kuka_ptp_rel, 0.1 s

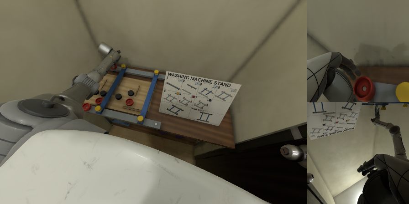R joints -58 13 -18 94 -10 101 -120, 81 -290 192, 44 -35 82, 52 85 9, 104, tips 9 -10 133, 25 112 135, 7 113 135, -11 113 131. L joints 34 41 -14 51 17 -58 51, 709 656 83, 1 1 -100, -66 -75 -1, 63, tips 12 -12 134, 25 -90 136, 6 -90 136, -11 -46 61. Torso joints 855. Base. Camera 116 27 719, 49 20 -85, 38 -93 0

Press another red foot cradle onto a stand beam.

L: PTP_REL {A1 -4.56, A2 0.78, A3 0.89, A4 8.16, A5 1.13, A6 -1.22, A7 -2.12}
L: GRIP(68.9)
L: SET_thumb({thumb_x 0.4, thumb_y -1.5, thumb_z 0.0})
L: SET_index({index_x -0.5, index_y 1.5, index_z 0.1})
L: SET_middle({middle_x 1.0, middle_y 0.6, middle_z 0.0})
L: SET_ring({ring_x 0.1, ring_y -0.4, ring_z 2.1})
